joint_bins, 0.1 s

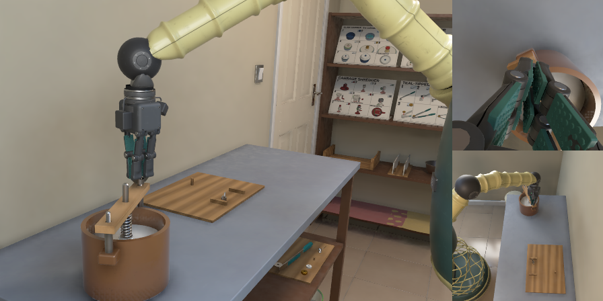R joints 135 -16 28 75 -11 -59 154, 793 187 209, 0 0 -100, -89 47 0, 3. Torso joints 642. Base. Camera 338 980 484, 31 -92 -24, -94 -33 4

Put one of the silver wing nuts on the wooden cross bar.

128 128 128 128 128 128 128 99 128 128 128 128
